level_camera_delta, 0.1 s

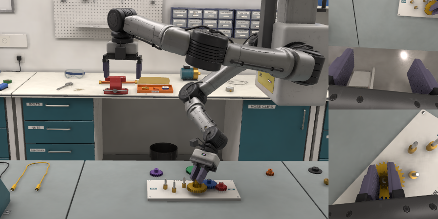R 136 678 1399, -42 70 -58, -81 0 59, 17. L -129 279 1334, 0 100 0, 100 0 -7, 94. Camera 746, 1 29 96, 100 -2 0

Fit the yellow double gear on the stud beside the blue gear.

R500505500500500500483 L500500500
